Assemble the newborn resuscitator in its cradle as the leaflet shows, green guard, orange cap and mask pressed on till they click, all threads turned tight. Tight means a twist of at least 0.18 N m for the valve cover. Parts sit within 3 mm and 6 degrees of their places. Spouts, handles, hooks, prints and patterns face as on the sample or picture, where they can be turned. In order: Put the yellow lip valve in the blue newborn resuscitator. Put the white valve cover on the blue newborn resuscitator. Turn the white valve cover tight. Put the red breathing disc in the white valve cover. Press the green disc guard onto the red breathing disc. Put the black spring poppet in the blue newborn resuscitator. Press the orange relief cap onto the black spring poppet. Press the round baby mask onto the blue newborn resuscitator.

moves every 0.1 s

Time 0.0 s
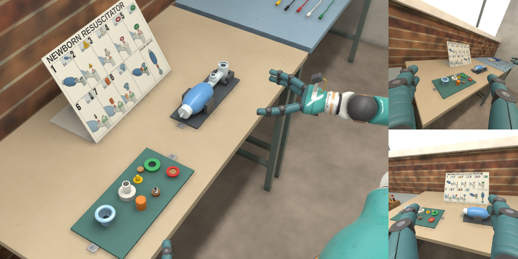C546 R549713494405507532532499595126t500425646i512574647m488574647e677723467 L469712371468507594593485533126t500575645i512426647m488426647e505740250

Rt500501500i500499500m500499500
Rt500509500i500491500m500491500
R500499500t500512500i500488500m500488500
Rt500511500i500489500m500489500
R500499500t500508499i500490499m500490499
Rt500507500i500489500m500489500
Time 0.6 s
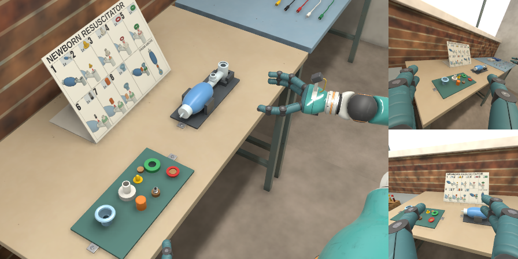C546 R549712494405507532532499595104t500438646i512560647m488560647e677723468 L469712371468507594593485533126t500575645i512426647m488426647e505740250

Rt500506500i500489500m500489500
Rt500506500i500488500m500488500
Rt500507500i500489500m500489500
Rt500508500i500489500m500489500
Rt500508500i500488500m500488500
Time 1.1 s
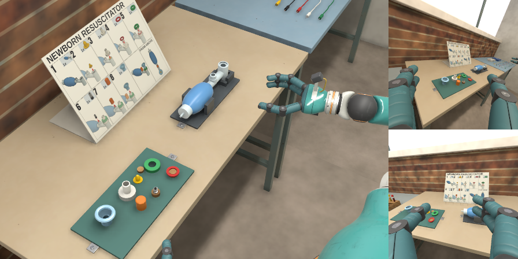C546 R549712494406507532532499595080t500447646i512544647m488544647e677723468 L469712371468507594593485533126t500575645i512426647m488426647e505740250

Rt500509500i500488500m500488500 B502499501
Rt500509500i500488500m500488500 B510496506
Rt500509500i500488500m500488500 B523491514
Rt500510500i500487500m500487500 B536485522
Rt500512500i500489500m500489500 B546481528
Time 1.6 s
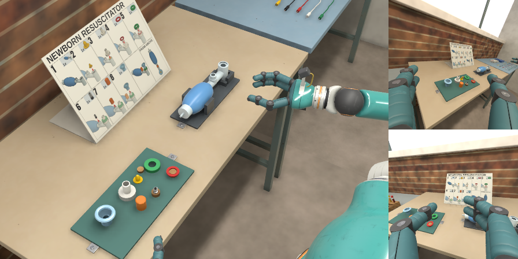C546 R539712499404507528528499596047t500462646i512525647m488525647e667723478 L463712373464507593592485536126t500575645i512426647m488426647e504740255

Rt500512500i500494500m500494500 B552479532
Rt500513500i500496500m500496500 B554479533
Rt500507499i500498499m500498499 B553479533
Rt500512496i500490497m500490497 B549481531
Rt500505500i500499500m500499500 B541484525
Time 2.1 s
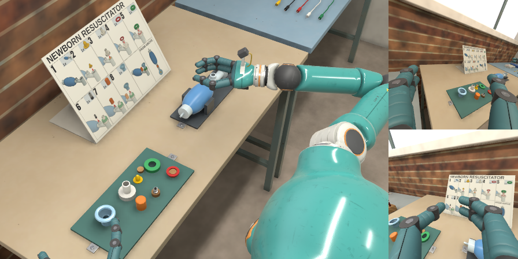C546 R501713516402507516516499599022t500478645i512517646m488517646e632723511 L442712382453507588587485548126t500575645i512426647m488426647e498740268

Rt500510497i500493498m500493498 B530488518
Rt500499502i500504501m500504501 B517493511
Ri500504501m500504501
hold
hold
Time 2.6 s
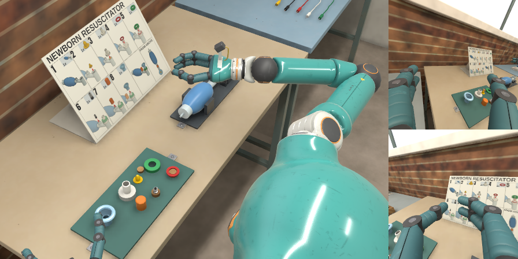C546 R490712520401507512512499599019t500481646i512517646m488517646e621723519 L436712383450507586585485551126t500575645i512426647m488426647e495740272

hold
hold
hold
hold
hold
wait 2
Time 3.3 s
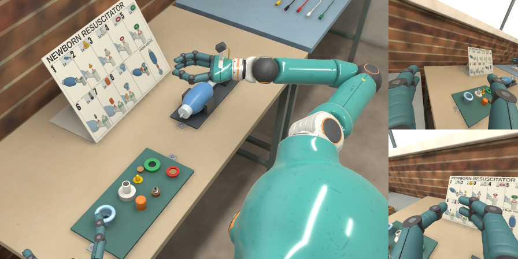C546 R490712520401507513512499599021t500481646i512518647m488518647e621723519 L436712383450507586585485551126t500575645i512426647m488426647e496740272

hold
R499502501
R498503503499501499500
R497504504e496507502
R496506505498501499500e494512502
R495508505498501499500e493511503
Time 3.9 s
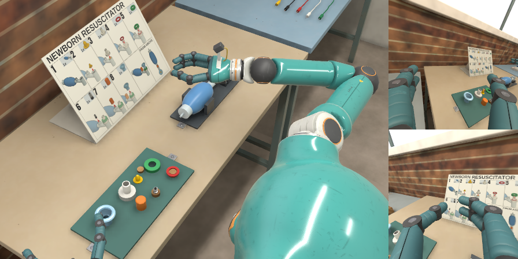C546 R489714521401508513513500599021t500481646i512518647m488518647e619726520 L436712383450507586585485551126t500575645i512426647m488426647e496740272

R494509505498501498500e492509504
R492511505498501497500e489513504
R491511504498500497500e488514504
R490515504497500496500e487515504
R488517502497500496500e484516505
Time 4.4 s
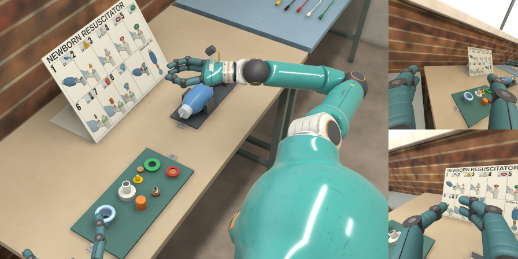C546 R484721524402514514515505599021t500481646i512518647m488518647e613733522 L436713383450507586585485551126t500575645i512426647m488426647e496740272

R485516500497499495500e481514507
R484518498497498494500e479514507
R483519495497497494500e478515506
R481521491498495493500e476515506
R479521488498494492500e472515506
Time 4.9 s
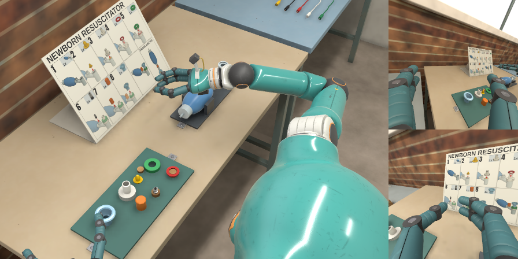C546 R475732521404525508510508599021t500481646i512518647m488518647e601741526 L436712383450507586585485551126t500575645i512426647m488426647e495740272

R478520484499493492500e469514506
R477520480500491491500e467512506
R477519477500490491500e466509505
R478517474501489491500e465506505
R479517470503487490500e462505505
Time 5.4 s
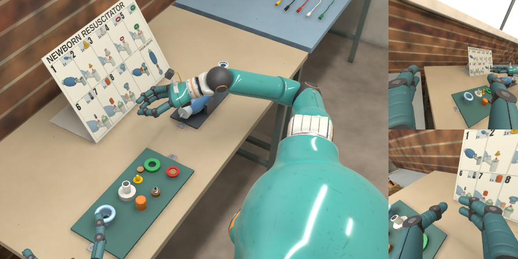C546 R464742511408539493496509600021t500481646i512518647m488518647e583747529 L436712383450507586585485551126t500575645i512426647m488426647e496740272

R479516467504485490500e460503504
R481513465505484490500e460499503
R483511464506484490500e460496502
R486510464507483491500e460493501
R489508465508482491500
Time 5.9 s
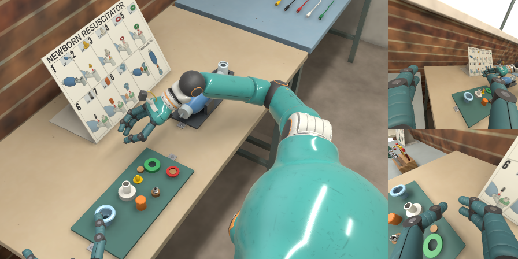C546 R452751489424559471465502594021t500481646i512518647m488518647e561747530 L436712383450507586585485551126t500575645i512426647m488426647e495740272

R492506466509481491500
R494504467510481491500
R496504470511481492500e463482497
R499502473511482492500e467478497
R501500477512482492500e468476496
